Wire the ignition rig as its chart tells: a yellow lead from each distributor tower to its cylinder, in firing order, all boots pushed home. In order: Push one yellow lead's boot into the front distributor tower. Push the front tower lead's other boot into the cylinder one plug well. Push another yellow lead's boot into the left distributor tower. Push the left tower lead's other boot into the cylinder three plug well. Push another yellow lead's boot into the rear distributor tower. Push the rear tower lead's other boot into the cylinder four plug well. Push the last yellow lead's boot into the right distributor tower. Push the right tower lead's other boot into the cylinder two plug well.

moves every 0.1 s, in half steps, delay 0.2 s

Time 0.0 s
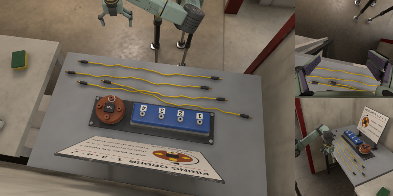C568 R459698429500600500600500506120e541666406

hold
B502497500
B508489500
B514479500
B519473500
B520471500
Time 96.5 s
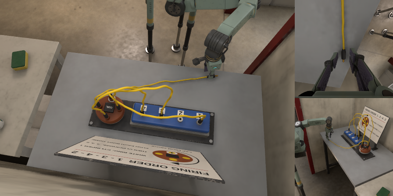C568 R573719371515599502490500600033e614675443

R500524500
R498518501
R500514500
hold
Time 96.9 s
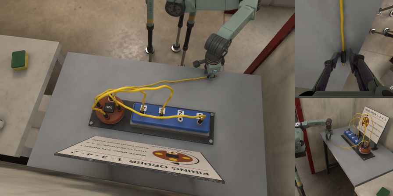C568 R573724371515599502491500600033e615678443

R500502500
R500502500500500500467
hold
hold
hold
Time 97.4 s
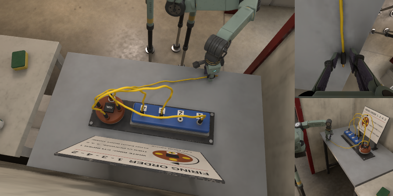C568 R573725371515599502491500600031e615678443

hold
hold
hold
hold
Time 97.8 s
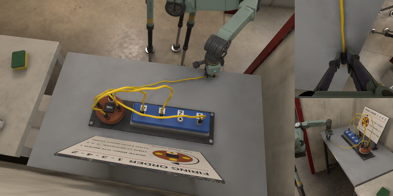C568 R573725371515599502491500600015e615678443

hold
hold
R500490500
R500476500
R497458500
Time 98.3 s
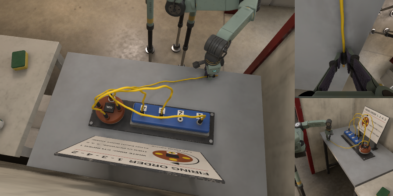C568 R573725371515599502491500600015e615678443

R493442497497498502500
R480428489494492509500
R467422481490486517500
R448424471483478524500
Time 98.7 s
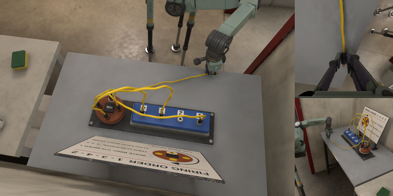C568 R572715371514599500489502599015e613673443

R432430462477472530500
R423436456475468537500
R423442454473466541500
R432454455471464542500
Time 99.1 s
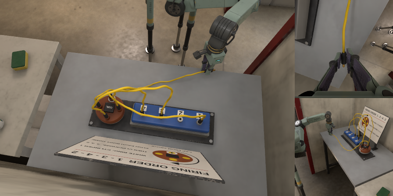C568 R560699364496599488471511595015e611670440

R443470457470464541500
R450482457471462542500
R457492457471462542500
R463496458471462542500
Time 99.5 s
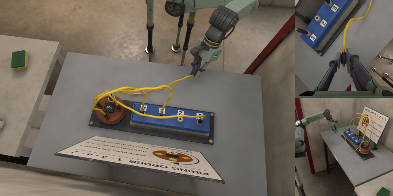C568 R546690354474589463442517580015e613673441

R464498459471462542500
R467498460472462540500
R466498458472462540500
R469498456470466541500
